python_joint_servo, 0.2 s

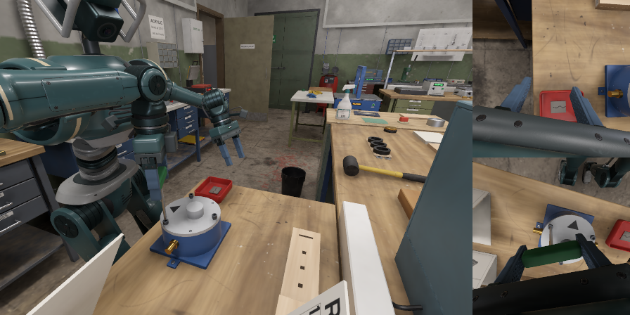R joints 109 67 -100 136 -79 90 -128, 312 -234 194, 0 0 -100, -28 96 0, 79. L joints 63 33 -68 122 -126 93 55, 429 64 132, 37 -17 -91, -41 -91 0, 66. Torso joints 440. Base. Camera 545 -623 443, -15 90 -40, 99 16 0
right.servo_j([1.908, 1.161, -1.746, 2.370, -1.380, 1.573, -2.232])
right.gripper.move(0.079)
left.servo_j([1.104, 0.579, -1.187, 2.131, -2.200, 1.628, 0.955])
left.gripper.move(0.066)
torso.move(0.440)
base.move(0.000, 0.000, 0.000)

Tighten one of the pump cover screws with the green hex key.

right.servo_j([1.917, 1.160, -1.768, 2.372, -1.389, 1.561, -2.572])
right.gripper.move(0.070)
left.servo_j([1.106, 0.578, -1.185, 2.131, -2.197, 1.630, 0.955])
torso.move(0.439)
